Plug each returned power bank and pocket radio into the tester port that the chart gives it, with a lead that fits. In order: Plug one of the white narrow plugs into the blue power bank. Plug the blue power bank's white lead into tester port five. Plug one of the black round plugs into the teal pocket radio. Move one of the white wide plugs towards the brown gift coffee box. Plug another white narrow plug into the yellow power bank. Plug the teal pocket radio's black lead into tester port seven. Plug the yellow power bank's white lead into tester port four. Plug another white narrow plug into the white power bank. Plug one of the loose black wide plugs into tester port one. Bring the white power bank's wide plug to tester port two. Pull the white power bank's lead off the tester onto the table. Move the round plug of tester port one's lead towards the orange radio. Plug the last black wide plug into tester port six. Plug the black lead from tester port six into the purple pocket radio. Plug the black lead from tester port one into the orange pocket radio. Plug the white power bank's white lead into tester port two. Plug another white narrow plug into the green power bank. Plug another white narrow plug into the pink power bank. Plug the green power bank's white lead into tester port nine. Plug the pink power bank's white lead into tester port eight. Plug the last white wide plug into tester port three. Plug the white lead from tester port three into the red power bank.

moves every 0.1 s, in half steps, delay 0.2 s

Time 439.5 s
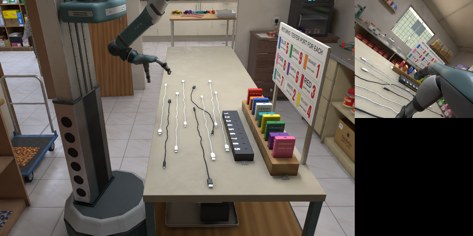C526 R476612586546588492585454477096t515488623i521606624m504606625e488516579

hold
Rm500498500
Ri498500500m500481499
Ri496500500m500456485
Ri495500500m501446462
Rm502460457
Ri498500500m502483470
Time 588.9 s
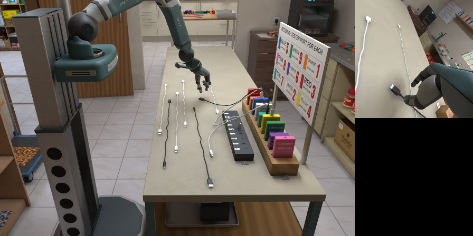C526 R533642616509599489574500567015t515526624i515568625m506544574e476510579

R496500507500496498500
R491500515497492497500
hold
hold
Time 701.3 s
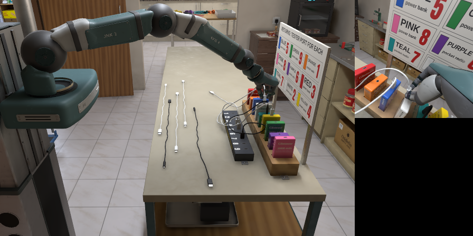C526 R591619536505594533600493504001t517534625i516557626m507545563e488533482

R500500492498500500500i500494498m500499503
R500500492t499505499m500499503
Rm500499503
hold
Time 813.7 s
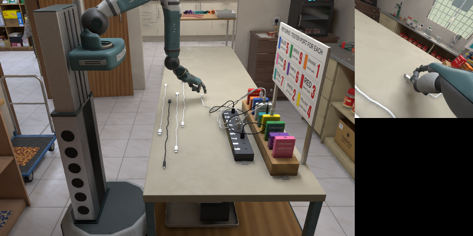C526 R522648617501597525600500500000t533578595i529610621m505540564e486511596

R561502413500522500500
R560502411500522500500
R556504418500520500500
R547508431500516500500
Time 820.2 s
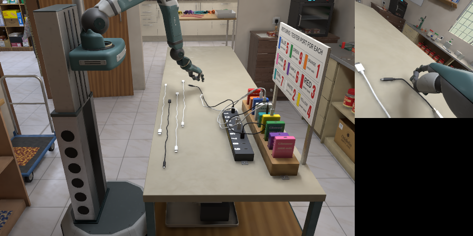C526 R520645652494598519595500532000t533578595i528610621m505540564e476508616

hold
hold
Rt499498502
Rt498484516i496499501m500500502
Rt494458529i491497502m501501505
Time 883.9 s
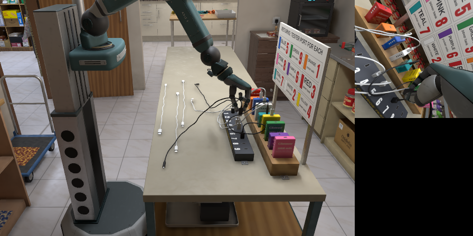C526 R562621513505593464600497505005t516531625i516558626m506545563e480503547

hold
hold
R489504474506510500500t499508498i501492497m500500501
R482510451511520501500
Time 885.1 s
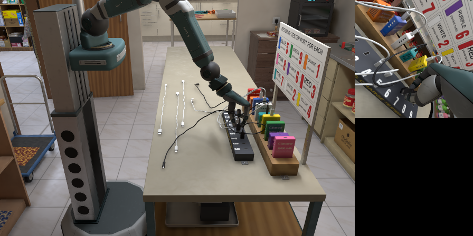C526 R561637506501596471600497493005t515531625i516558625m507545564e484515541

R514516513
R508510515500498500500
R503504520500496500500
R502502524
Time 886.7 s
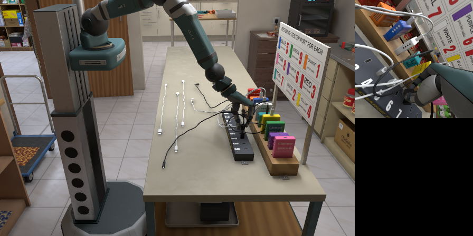C526 R565638510502596471600497496005t515531625i516558625m507545564e486517544

R500508525500496500500
R500512515
R497512503
R494508491500502500500
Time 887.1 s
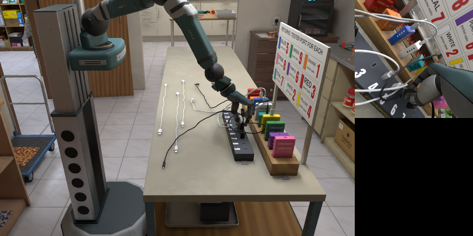C526 R565639515502596471600497499005t515531625i516558625m507545564e487517545

R487504483500504500500
R482502478500504500500
R481500474500506500500
R481500474500506500500
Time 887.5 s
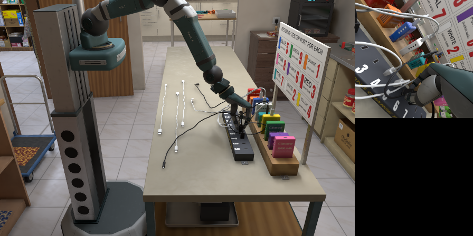C526 R563641511502596471600497496005t515531625i516558625m507545564e486518544

R481502474500506500500
R483502471500506500500
R483500471500506500500
R484498475
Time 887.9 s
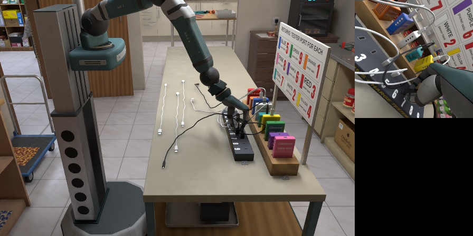C526 R559641506501596471600497492005t515531625i516558625m507545564e485517541

R488492486500502500500t501510498i501492498
R496488499t501509498i501493498m500500499
R510488516500496500500
R525490527500494500500
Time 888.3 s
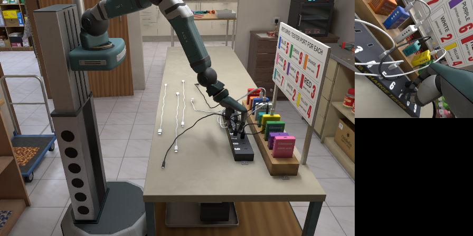C526 R556639503500596471599497490004t515532625i516558626m507545564e483515539

R534494531500492500500
R538498530500492500500
R538502528500492500500
R532506523500494500500
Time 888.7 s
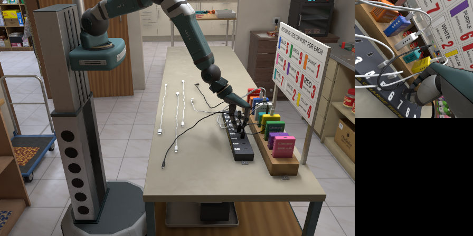C526 R563638509501596470600497495004t515532625i516558626m507545563e485516543

R522512513
R511514501
R503510489500502500500
R501502479500504500500
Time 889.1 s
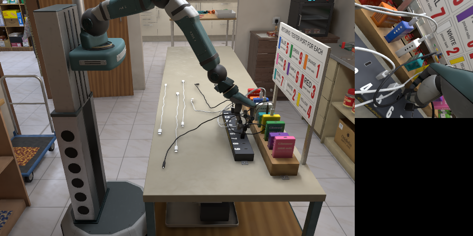C526 R568640512502596471600497498004t515532625i516558626m507545563e488520544

R500500473500504500500
R498498476500504500500
R494492491
R492484508
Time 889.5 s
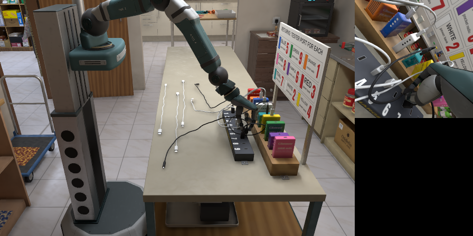C526 R568641507501596471600497495004t515532625i516558626m507545563e487521542

R486486520500498500500
R485490522
R491496515500498500500
hold
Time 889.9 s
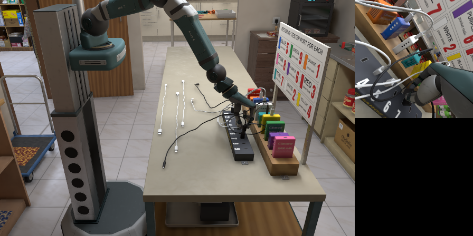C526 R565638510502596471600497496004t515532625i516558626m507545563e486517543

hold
hold
hold
R492504508
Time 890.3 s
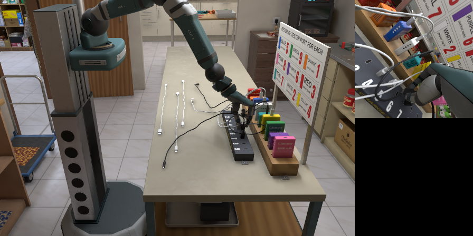C526 R565638511502596471600497496004t515532625i516558626m507545563e486517544

R485510516500498500500
R485514514
R489516505
R483512496500502500500
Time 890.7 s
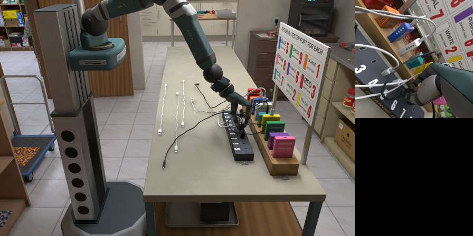C526 R563639513502596471600497497004t515532625i516558626m507545563e486517544

R473502492
R467498492500504500500
R463500491500504500500
R460502489500504502500
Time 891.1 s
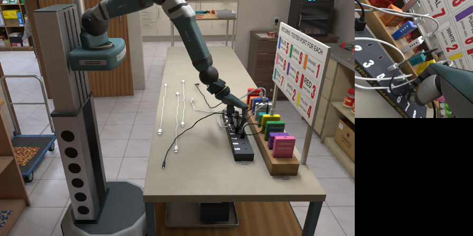C526 R558641512502596470600497495004t515532625i516558626m507545563e485515543

R460502489500504502500t501511497i502489497
R458504490500506500500t501509497i501491497
R459504492
R459502492500504500500
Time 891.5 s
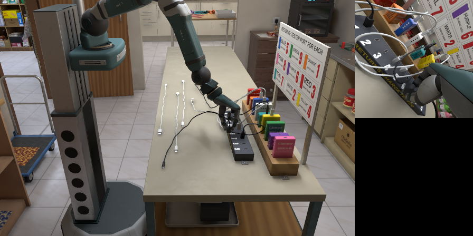C526 R549641510501596471600497492004t515532625i516558626m507545563e483512541

R463502493500504500500t501509498
R476502496
R491502496500502502500
R500500498
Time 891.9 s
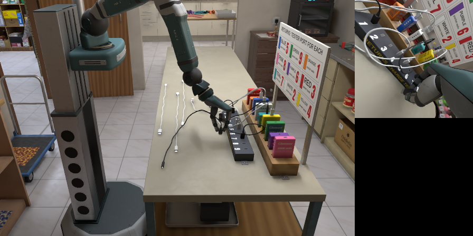C526 R542642509500595470599497489005t515532625i516558626m507545563e481510540

hold
hold
hold
hold
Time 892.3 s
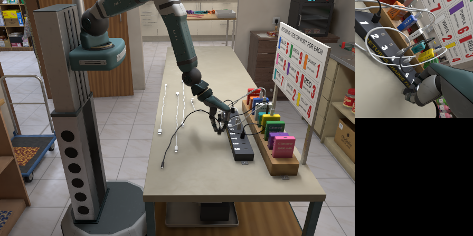C526 R542642509499596471599497489005t515532625i516558626m507545563e481510540

hold
R510484500500500500500
R522470499502500500500
R539476501
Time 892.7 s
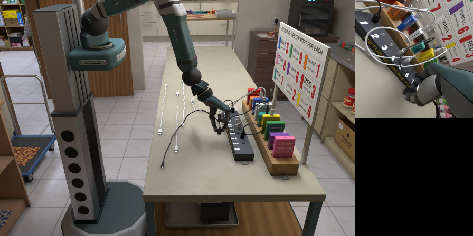C526 R542641509499596471599497489005t515532625i516558626m507545563e481510540

R552490501502496500500
R556498502500494500500
R557500504
R549502504500496500500
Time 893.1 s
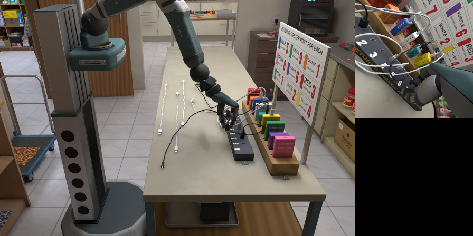C526 R552637509500596472600497491005t515532625i516558626m507545563e482511542

R540502504500496500500
R534504504
R530504503500498498500
R519502501
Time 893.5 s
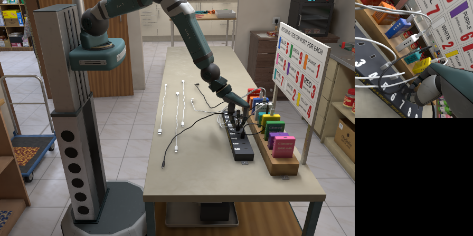C526 R562638509500596472600498493005t515532625i516558626m507545563e485516543

hold
hold
hold
hold
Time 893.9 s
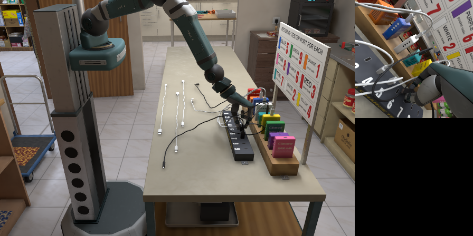C526 R564638509501596472600497494005t515532625i516558626m507545563e486517543

hold
hold
hold
hold
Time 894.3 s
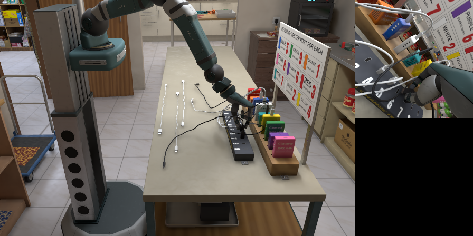C526 R564638509501596472600497494005t515532625i516558626m507545563e486517543

hold
hold
hold
hold
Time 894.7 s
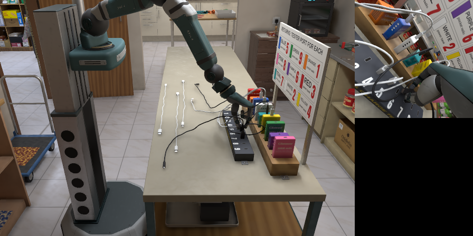C526 R564638509501596472600497494005t515532625i516558626m507545563e486517543

hold
R498504507498496500500
R495510512496494501500
R496512509
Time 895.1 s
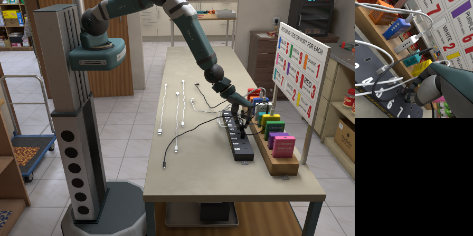C526 R564639510501596471600497495005t515532625i516558626m507545563e486517543

R500510502
R502508500
R502506500
R500504500
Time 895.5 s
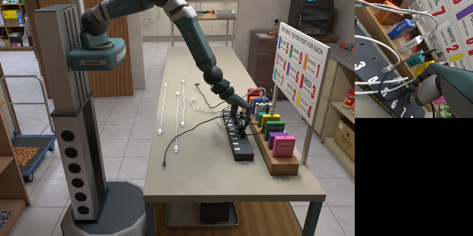C526 R564641511502595470600497497005t515532625i516558626m507545563e487518543

R500504500
hold
hold
Rt501512497i502489497
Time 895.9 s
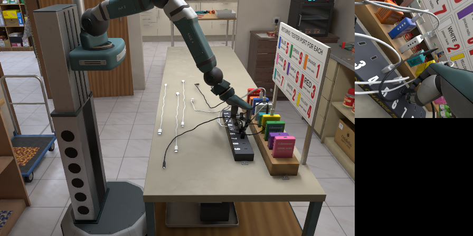C526 R564642511502595470600497497004t515532625i516558626m507545563e487519543

Rt501513496i502488496
Rt501514496i502486496
Rt502513496i502487495
Rt501508498i501492497
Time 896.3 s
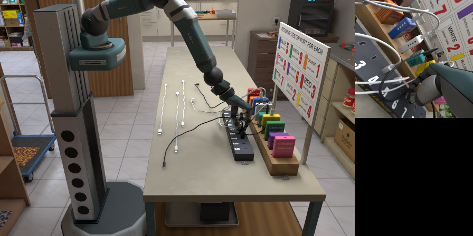C526 R564642511502595470600497497004t514532625i516558626m507545563e487519543

R499502502
R500502506t501506499i501494499m500500502
R500500508500498500500m500499503
R500502508m500499504
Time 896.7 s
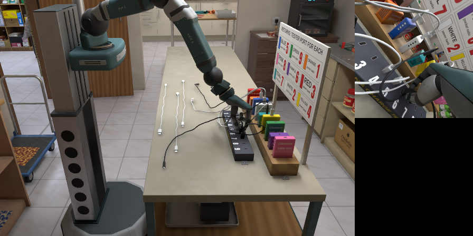C526 R564642511502595470600497497004t514532625i516559626m507545563e487519543

R500502506i501492498
Rt501508498i501491497
Rt501507498i501492498
Ri501493498
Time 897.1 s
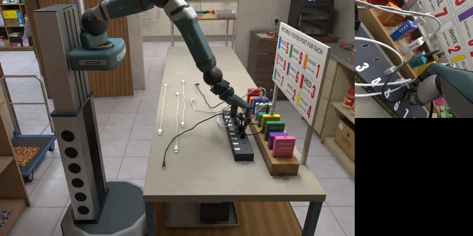C526 R563642512502595470600497498004t514532625i516558626m507544567e487519544

Rm500500501
hold
hold
hold
